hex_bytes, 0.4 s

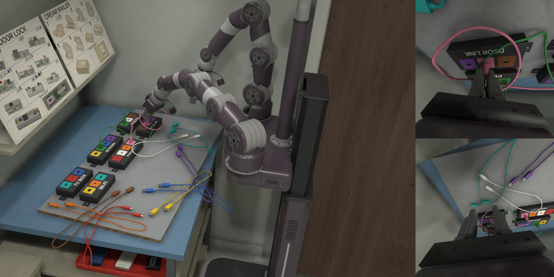R -8 868 1806, -24 97 7, -27 1 -96, 36. L -223 994 1856, -41 87 28, -59 -2 -81, 11. Base. Camera 1074, 3 51 86, 100 -6 0

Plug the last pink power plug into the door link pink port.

8098027F98008008009F389C80E88C7FA84D805FB2800800800
